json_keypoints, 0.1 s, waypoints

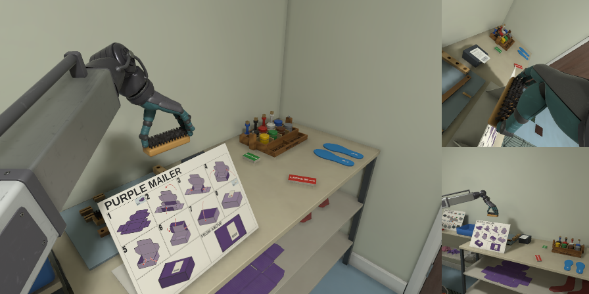R 548 -602 362, 0 0 -100, -1 -100 0, 93, tips 16 -13 120, 21 109 116, 4 108 120, -12 104 119, -28 101 99. Base. Camera -42 -249 675, 65 -60 -46, -68 -73 -2
{"arm": {"points": [547.9, -602.3, 481.8, 548.7, -545.2, 362.0, 547.2, -658.3, 361.5], "thumb": [15.6, -13.1, 119.9], "index": [20.9, 108.7, 116.5], "middle": [4.1, 108.1, 120.4], "ring": [-12.1, 104.3, 119.3], "little": [-28.1, 100.7, 98.9]}, "base": [0.0, 0.0, 0.000]}

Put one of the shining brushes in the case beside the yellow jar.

{"arm": {"points": [548.2, -602.7, 481.8, 548.4, -545.6, 362.3, 548.0, -657.9, 361.4], "thumb": [13.6, -5.1, 120.9], "index": [20.0, 94.5, 120.6], "middle": [4.0, 107.0, 120.7], "ring": [-12.2, 104.7, 119.1], "little": [-28.0, 101.5, 99.1]}, "base": [0.9, -66.3, 0.000]}
